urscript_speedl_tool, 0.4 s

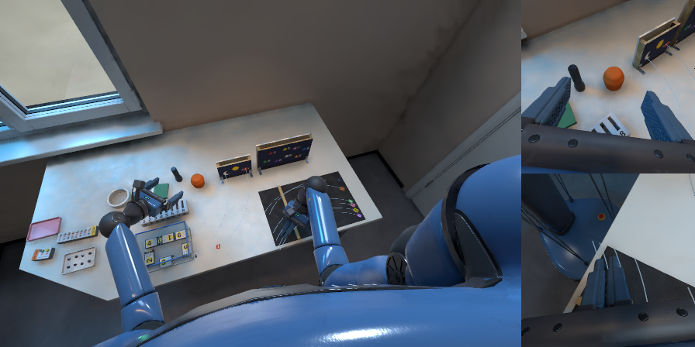R 92 847 279, -42 78 -47, -79 -6 61, 6. L -338 725 404, 30 51 80, 88 17 -44, 94. Base. Head -16 57. Camera 893, 0 84 54, 100 0 0

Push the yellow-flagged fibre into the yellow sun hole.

speedl(in_tool([0.000, -0.002, 0.002, 0.01, 0.00, 0.01]), a=5) # right
rq_move(233) # right
speedl(in_tool([0.000, 0.000, 0.000, 0.00, 0.00, 0.00]), a=5) # left
rq_move(0) # left
set_base([0.000, 0.000, 0.000])
set_head([0.00, 0.00])
